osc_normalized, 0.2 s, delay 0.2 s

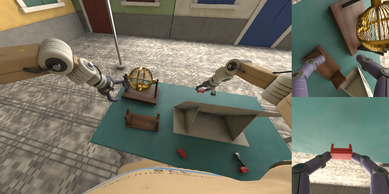R 551 -520 65, 40 -11 -91, 26 97 -1, 36, tips 0 -25 145, 0 28 146. L 482 61 201, 32 -39 -86, 56 -65 51, 63, tips 0 40 146, 0 -39 147. Base. Camera 99 -15 594, 64 -10 -76, -16 -99 0

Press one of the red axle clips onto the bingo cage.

[0.037, 0.283, 0.149, -0.003, 0.045, 0.267, 0.66, 0.000, 0.000, 0.000, 0.000, 0.000, 0.000, 0.000, 0.000, 0.000, 0.000, 0.000, 0.000, 0.00, 0.000, 0.000, 0.000, 0.000, 0.000, 0.000, 0.000, 0.000, 0.000]
